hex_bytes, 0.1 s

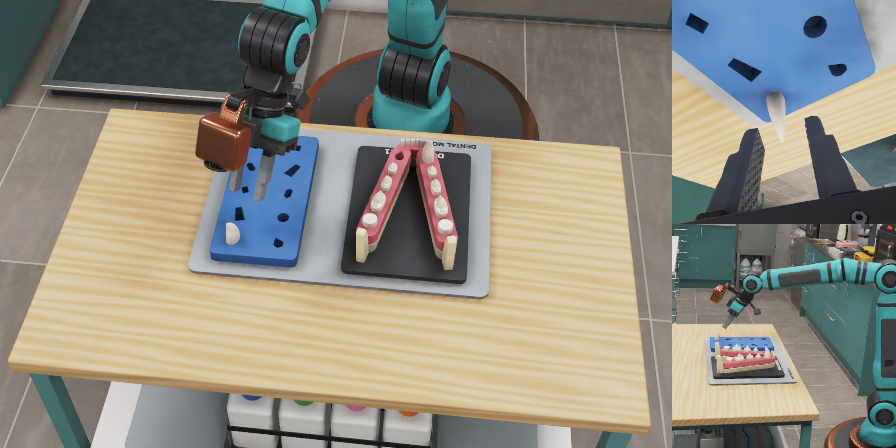R -140 1027 964, -21 87 -44, 90 -1 -44, 32. Camera 1983, -1 76 66, 100 1 0

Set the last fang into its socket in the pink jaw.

7F87F9815800800800B5B
